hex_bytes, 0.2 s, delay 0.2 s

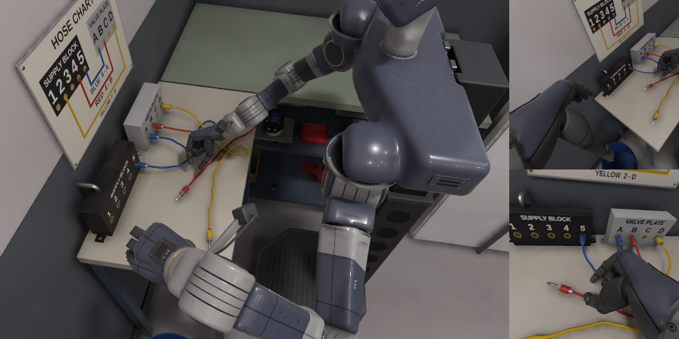R -129 837 666, -25 87 -43, -87 0 50, 9, tips 15 30 124, 15 64 126, 6 44 75, -10 40 66, -21 39 59. L -106 585 268, 1 96 28, 84 14 -52, 96, tips 15 12 123, 21 -106 124, 4 -106 125, -13 -107 122, -28 -104 102. Base. Camera 909, 4 79 61, 100 -5 0

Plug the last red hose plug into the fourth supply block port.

8008067FD800800800E6C800800800800800800800800800800800800800800800800800800800800800000800800800800800800800800800800800800800800800800800800
